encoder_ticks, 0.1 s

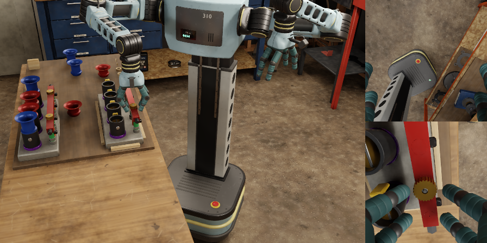R joints 104 30 -104 91 -80 79 120, 514 -99 984, 6 3 -100, -48 88 0, 34, tips 19 -25 131, 19 25 131, -19 24 131, -19 -24 131. L joints 126 83 -95 118 -71 114 9, 355 354 1132, 0 0 -100, 87 -50 0, 112, tips 19 66 131, 19 -66 131, -19 -66 131, -19 66 131. Torso joints 695. Base. Camera 1593 489 1702, -79 -30 -54, -35 93 1
3229,2391,864,3079,1137,2951,3414,34,19,-25,131,19,25,131,-19,24,131,-19,-24,131,3484,2987,964,3386,1245,3348,2153,112,19,66,131,19,-66,131,-19,-66,131,-19,66,131,695,0,0,2048

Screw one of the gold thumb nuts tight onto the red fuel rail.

3202,2394,898,3079,1142,2967,2989,34,19,-25,132,19,26,131,-19,24,131,-19,-24,131,3484,2987,964,3386,1245,3348,2153,112,19,66,131,19,-66,131,-19,-66,131,-19,66,131,695,0,0,2048
